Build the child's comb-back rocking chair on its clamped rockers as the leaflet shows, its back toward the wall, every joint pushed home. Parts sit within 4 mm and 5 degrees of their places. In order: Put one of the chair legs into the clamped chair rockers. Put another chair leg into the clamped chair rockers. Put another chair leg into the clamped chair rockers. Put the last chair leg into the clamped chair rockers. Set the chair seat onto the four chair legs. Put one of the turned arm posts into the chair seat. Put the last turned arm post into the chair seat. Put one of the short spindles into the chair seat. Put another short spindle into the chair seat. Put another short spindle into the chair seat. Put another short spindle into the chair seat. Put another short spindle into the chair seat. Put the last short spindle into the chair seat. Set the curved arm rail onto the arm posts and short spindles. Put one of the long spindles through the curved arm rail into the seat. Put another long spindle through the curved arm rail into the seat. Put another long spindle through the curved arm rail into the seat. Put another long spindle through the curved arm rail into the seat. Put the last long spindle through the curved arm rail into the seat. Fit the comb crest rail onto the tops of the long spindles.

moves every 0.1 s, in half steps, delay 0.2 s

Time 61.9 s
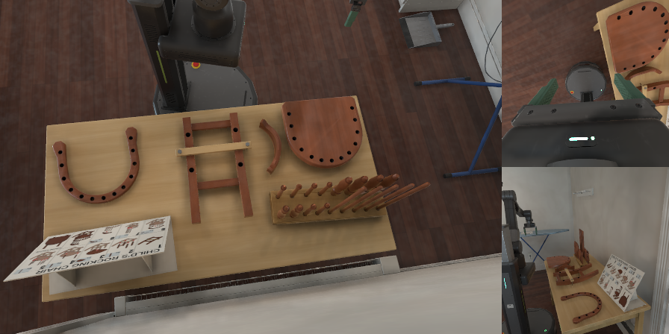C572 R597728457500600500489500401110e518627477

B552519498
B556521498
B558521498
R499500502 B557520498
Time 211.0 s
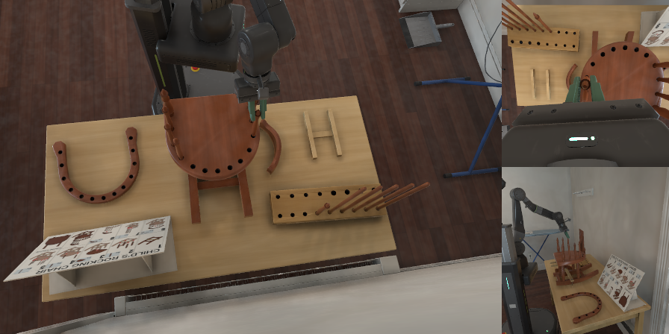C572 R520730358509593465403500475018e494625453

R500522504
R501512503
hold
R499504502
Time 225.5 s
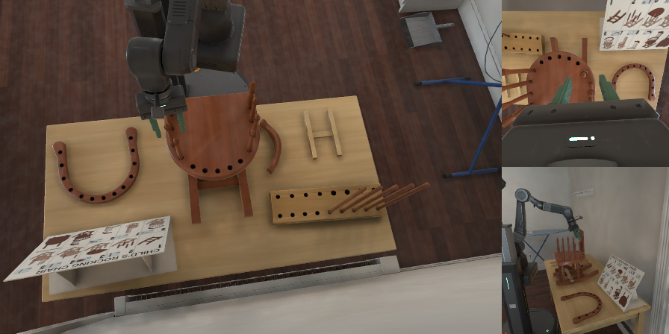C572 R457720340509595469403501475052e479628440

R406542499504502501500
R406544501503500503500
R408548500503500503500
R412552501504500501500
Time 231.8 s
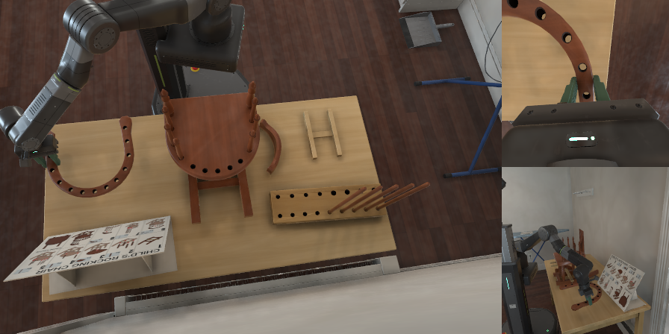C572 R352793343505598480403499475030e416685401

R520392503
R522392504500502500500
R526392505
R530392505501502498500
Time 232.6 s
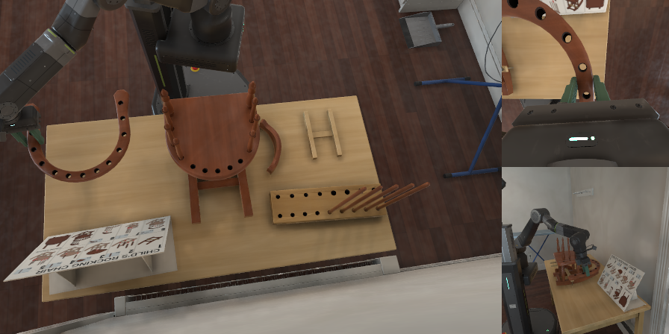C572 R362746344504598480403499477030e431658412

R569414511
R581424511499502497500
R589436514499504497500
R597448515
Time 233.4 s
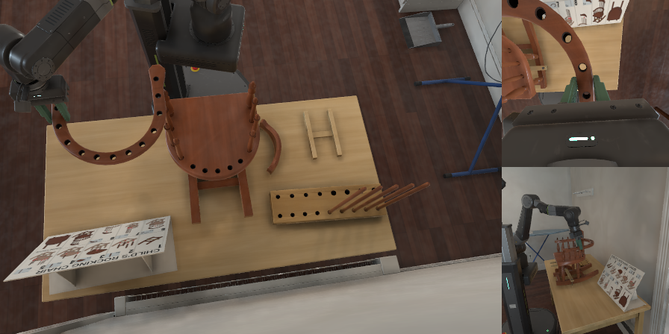C572 R400715349503598480402499482030e457635429

R609486517
R609490517499502497500
R609494517
R609498517501502496500
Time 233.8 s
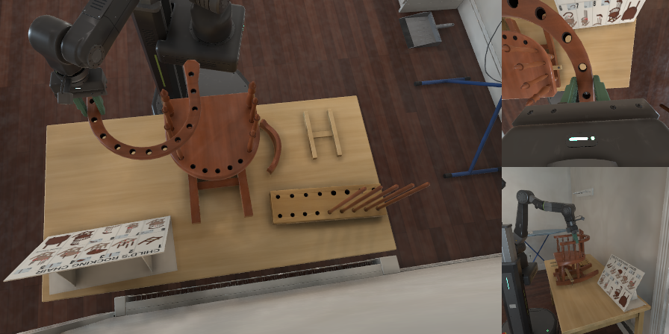C572 R423713352502598479401499484030e470629440

R609504517
R604512518
R594520516499500497500
R567530510
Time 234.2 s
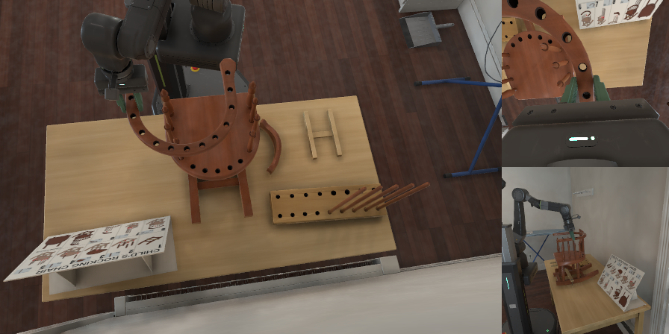C572 R444714355502598480401499485030e478626448

R536532507
R516520504
hold
hold
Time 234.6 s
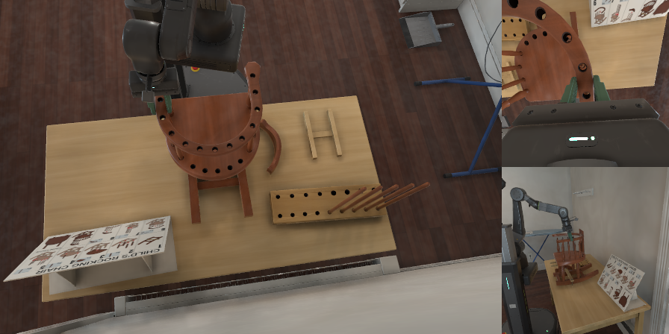C572 R456720356502598480401499485030e481625449

hold
hold
R501498503
R501500503500500496500
hold
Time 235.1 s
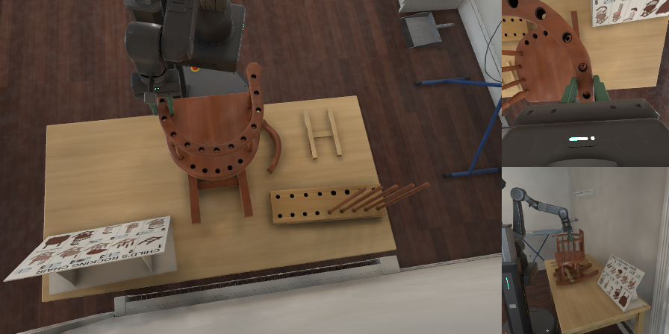C572 R456720356503598480401500485030e480625450

R501498503
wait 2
R501510503
R504522501500500500500
R504526501
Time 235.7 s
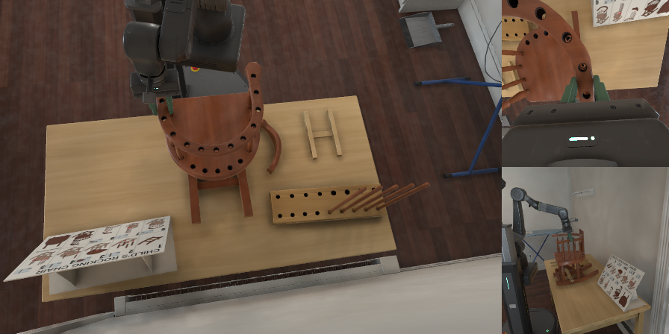C572 R456721357504598479401500485030e480626449

R504524501501500498500
R501524503
R501522503
R501512503
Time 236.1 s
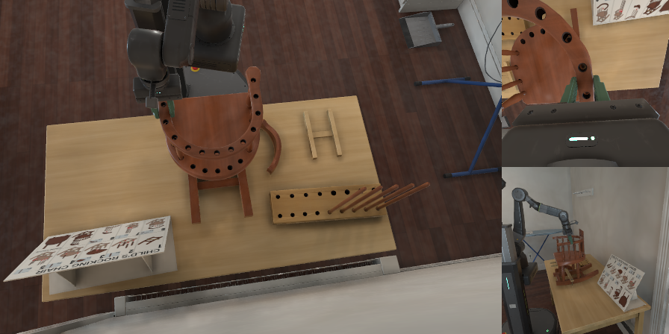C572 R456727356503598480401500485030e480626446

hold
hold
hold
R503502503500500500514
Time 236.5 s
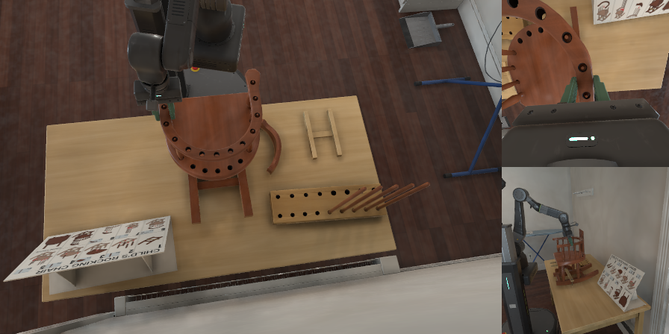C572 R456729356503598480401500485030e480626445

hold
hold
R501502503
hold
hold
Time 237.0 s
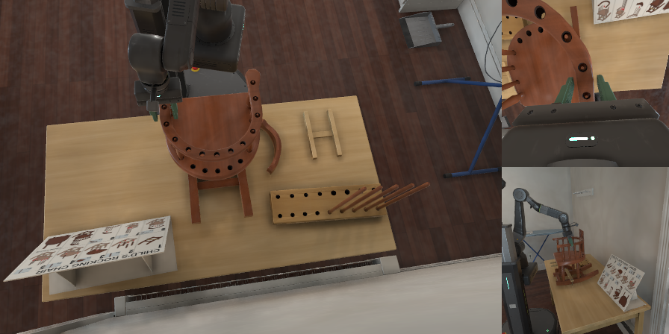C572 R456730357503598480401500485044e480627445

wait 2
R502474501
R504452501499500502486
R515448499
R533456493
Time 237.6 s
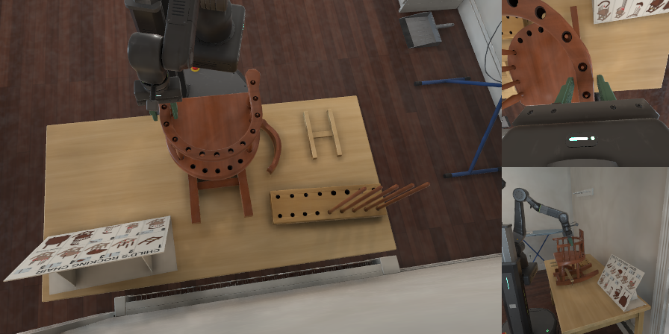C572 R456724357503598480401500485044e480626448

R560466482498500499500
R588478477496502499500
R602486474494502500500
R606492474494500500500
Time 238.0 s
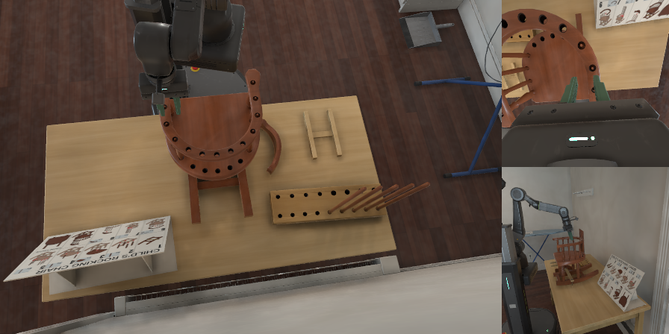C572 R466717354503598479401500486030e483625450

R607498472494500498500
R607502472493502497500
R604504473492502499500
R604506473490500498500
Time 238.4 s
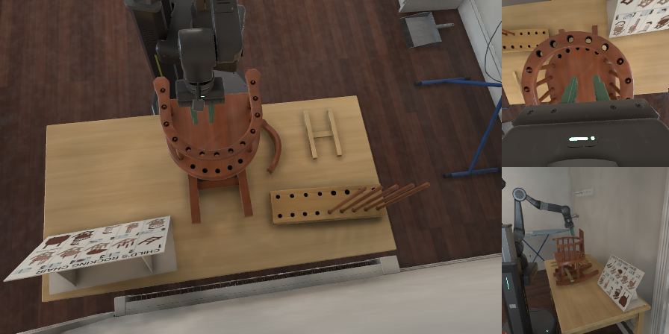C572 R489716347503597475401499487030e489626448

R605510471488500498500
R604514473488502498500
R603518475488502498500
R601522476488502498500
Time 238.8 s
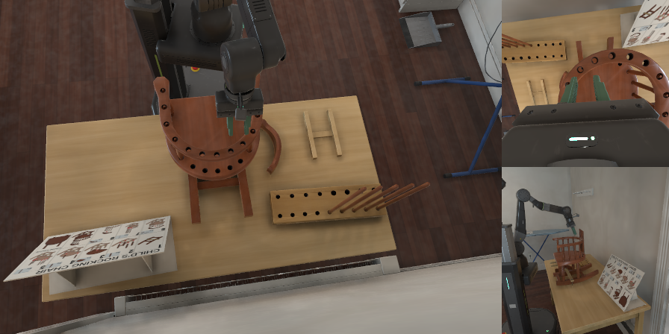C572 R512718340503595467401499488030e496628443

R599528475486502497500
R598534477484502496500
R595540480484502496500
R592546481484502498500
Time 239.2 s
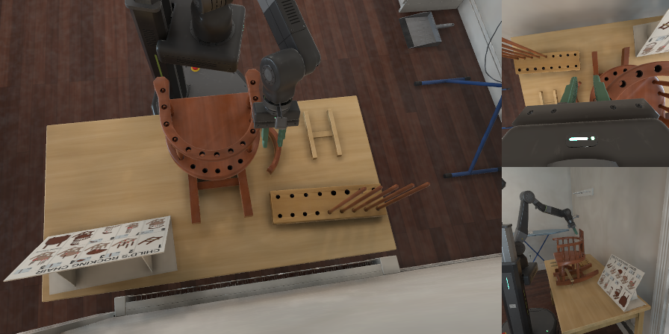C572 R535724334503591458401499490030e506632436

R590554482485504499500
R587560486486504497500
R580564487486502497500
R574570489486500497500
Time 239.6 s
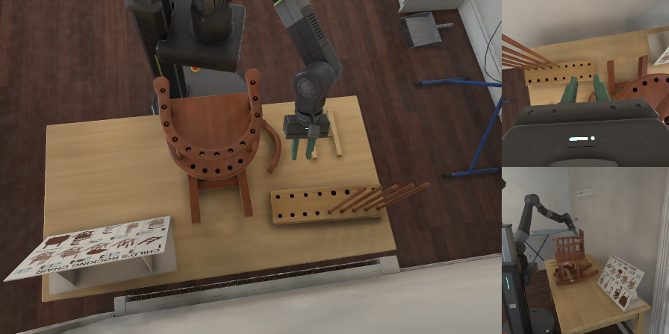C572 R558737329503585448400499493030e519639428

R572574491488502498500
R570576490490502498500
R569576487490500498500
R568576485490500498500
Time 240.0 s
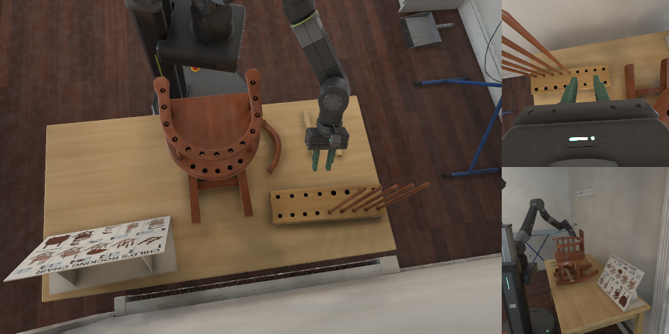C572 R573751326503581441400499495030e532650420

R567574476492502499500
R561568469494502500500
R543546465496500499500
R522524465496500499500
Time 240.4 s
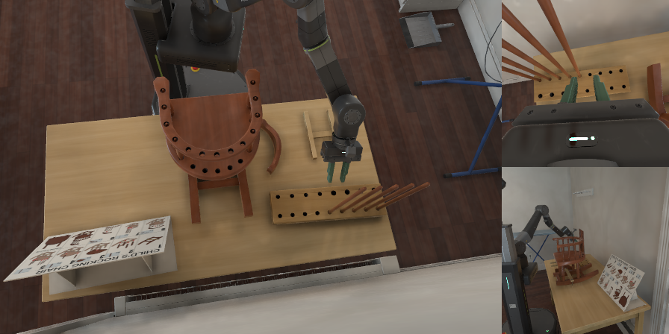C572 R590770321502577436400499496030e545666412

R507506477
hold
hold
hold
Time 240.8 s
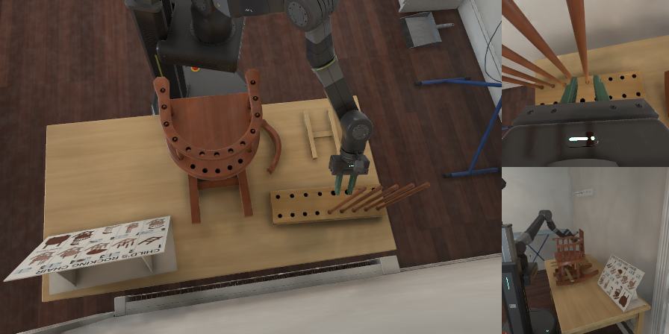C572 R594774315502576435400500496030e548672409

hold
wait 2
R496496500
hold
hold
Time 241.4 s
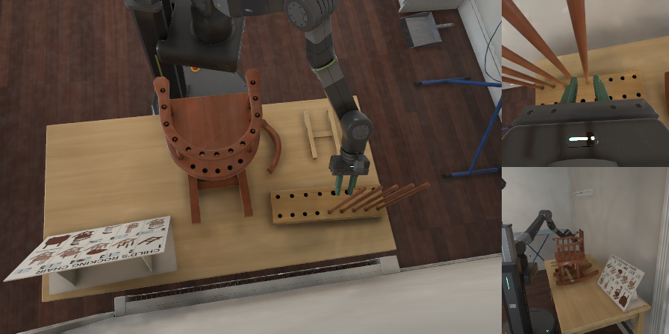C572 R593773315502575434400500496030e548672409

R499498504
hold
R500498496
R499496480501500498500
R500496472
R500498472
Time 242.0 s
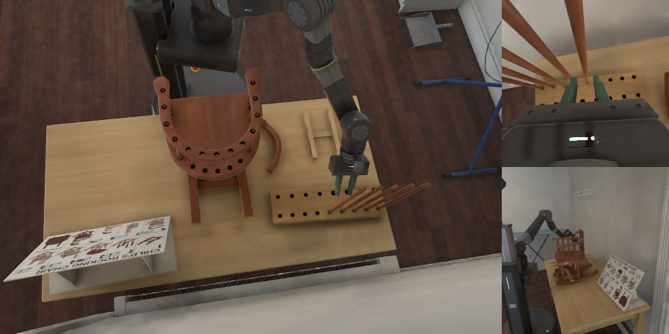C572 R593773314502576435400500496030e547673408

R500498477
R499496480
R499498487
hold
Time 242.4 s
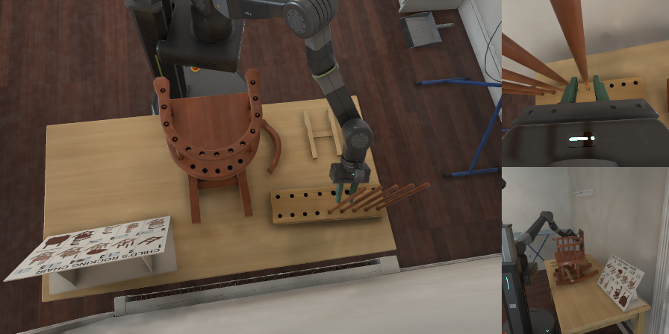C572 R593773308503576435400500496030e548676406

hold
R499496502498498499470
hold
R497496501500500500500
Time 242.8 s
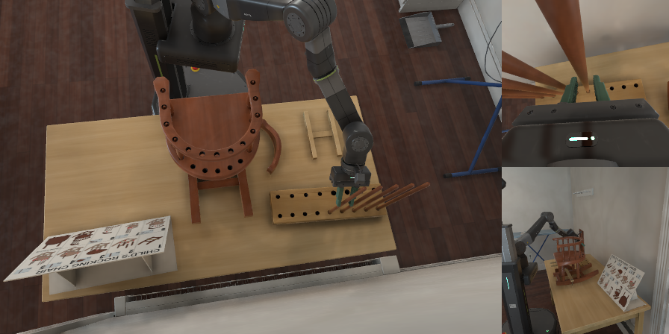C572 R594773307503576435400500496030e548676405

hold
hold
R499498504
hold
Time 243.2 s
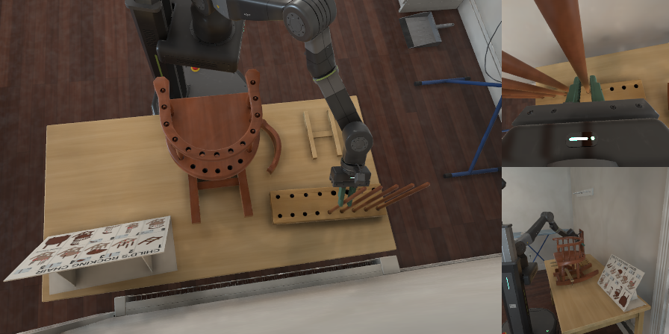C572 R593773306503576435400500495010e548676405

hold
hold
R497476501
R497452501
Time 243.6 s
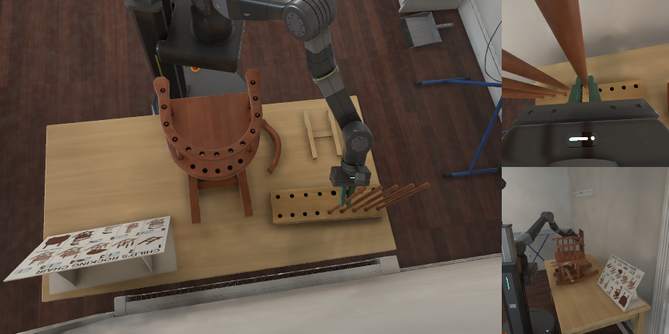C572 R593773306503575434400500495010e548676405

R499438504
R495436502
R482424502500502500500
R465412502500504500500
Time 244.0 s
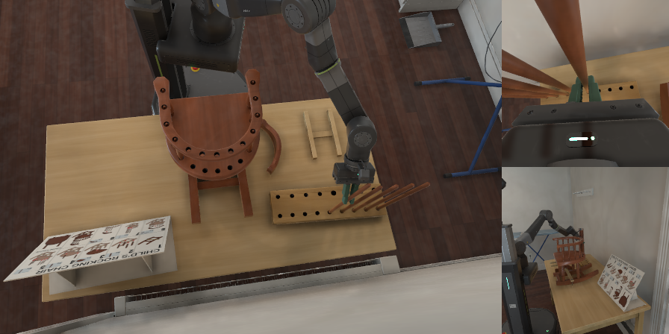C572 R593762307503576435400500495010e545670408

R449410504
R438412505500504500500
R435416503
R430418504499504502500
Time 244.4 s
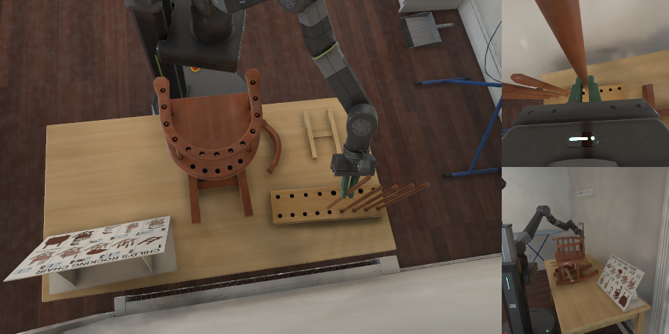C572 R581740307502576435400501498010e536658414

R428420505499506502500
R426422504500506500500
R426424504500506500500
R424424503500508500500
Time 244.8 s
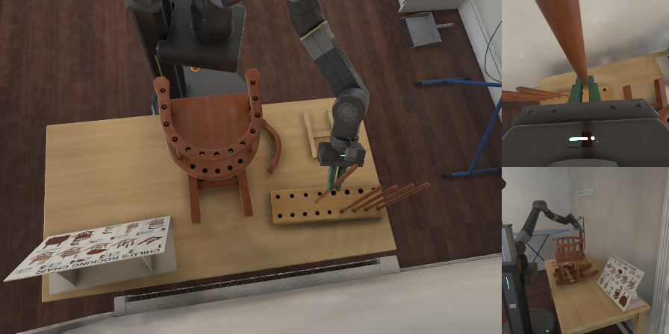C572 R568725308500576434400500501010e525647420

R423426505500508500500
R421428507500510500500
R420428508500510500500
R420428508500510500500
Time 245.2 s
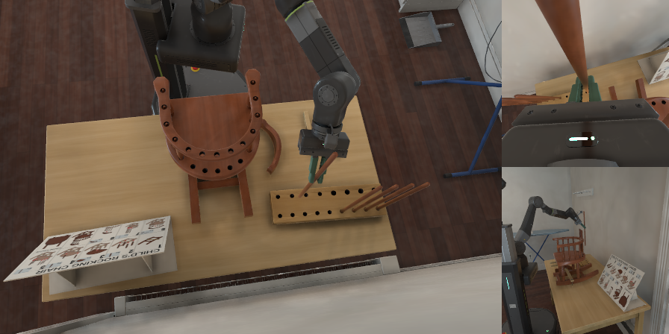C572 R551709308496576435400501507010e515639426

R417430510499512502500
R416432513499512502500
R415434515500512500500
R415436517500514500500
